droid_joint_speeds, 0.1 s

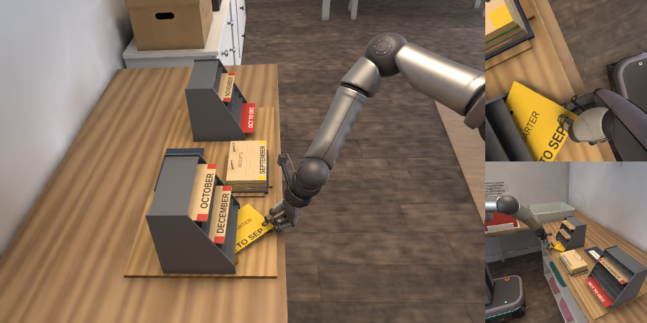R joints 107 45 33 106 53 31 64, 531 -183 800, 84 27 -46, -41 -24 -88, 0, tips 16 48 98, 21 56 106, 5 53 107, -8 32 49. Torso joints 765. Base. Camera 435 485 1561, 15 -76 -64, -99 -15 -6

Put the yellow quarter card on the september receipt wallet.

[0.00, -0.02, 0.00, -0.01, 0.01, 0.00, 0.00, 0.99, 0.000, 0.000, 0.000, 0.000, 0.000, 0.000, 0.000, 0.000, 0.000, 0.000, 0.000, 0.000, 0.000, 0.000, 0.000, 0.00]
